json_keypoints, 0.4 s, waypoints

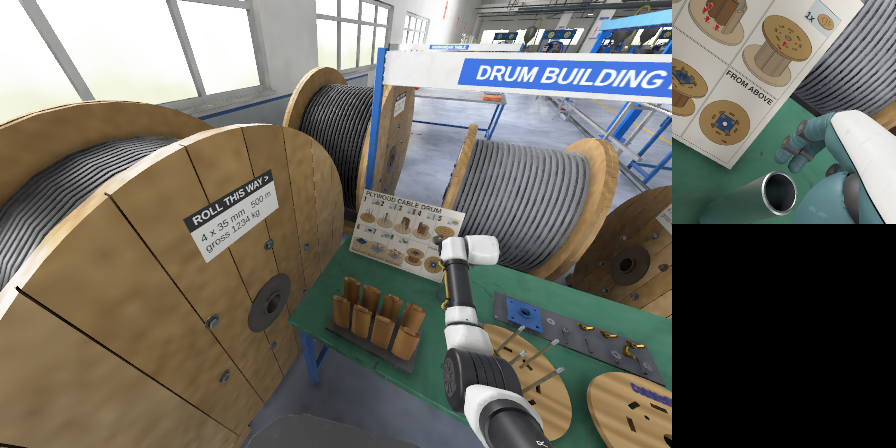R 653 -284 955, 0 0 -100, 95 -31 0, 53, tips 15 13 124, 23 81 125, 6 81 125, -10 40 66, -22 39 59. Base. Head 12 39. Camera 77 14 1564, 76 16 -63, 21 -98 0
{"arm": {"points": [653.3, -283.6, 1074.6, 618.1, -272.6, 954.6, 687.8, -295.3, 954.5], "thumb": [14.6, 12.9, 124.0], "index": [23.3, 81.2, 125.1], "middle": [6.0, 81.3, 124.8], "ring": [-9.9, 40.0, 66.0], "little": [-21.5, 39.2, 59.5]}, "base": [0.0, 0.0, 0.000], "head": [0.207, 0.679]}

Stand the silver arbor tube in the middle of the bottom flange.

{"arm": {"points": [653.0, -284.2, 1071.3, 618.1, -272.6, 951.4, 687.8, -295.7, 951.3], "thumb": [14.7, 12.6, 124.0], "index": [23.3, 81.3, 125.2], "middle": [6.0, 81.5, 124.9], "little": [-21.3, 39.2, 59.6]}}
